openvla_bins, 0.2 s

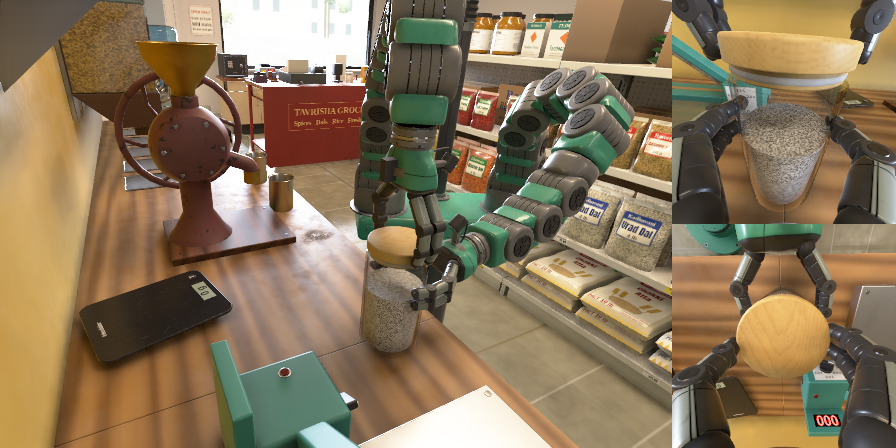R 98 25 592, -4 90 43, 49 40 -78, 91, tips 0 -56 146, 12 52 147, -12 52 147. L 102 90 627, -87 27 -40, -48 -40 78, 91, tips 0 56 146, 12 -52 147, -12 -52 147. Camera 465, 4 -90 -43

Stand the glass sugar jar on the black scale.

128 131 129 128 128 128 153 128 128 128 128 128 128 128 128 128 128 128 128 128 128 128 154 128 128 128 128 128 128 128 128 128
